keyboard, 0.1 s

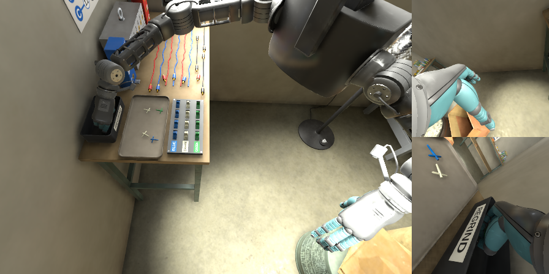R -363 690 431, -38 93 -1, 2 -1 -100, 0, tips 18 39 106, 19 52 107, 7 45 63, -10 43 56. L 340 513 66, 0 100 0, 79 0 62, 96, tips 15 12 123, 21 -106 124, 4 -106 125, -13 -107 122. Camera 700, 5 87 50, 100 -5 0

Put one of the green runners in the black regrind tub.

R> thumb 0 -3 1 index 0 2 0
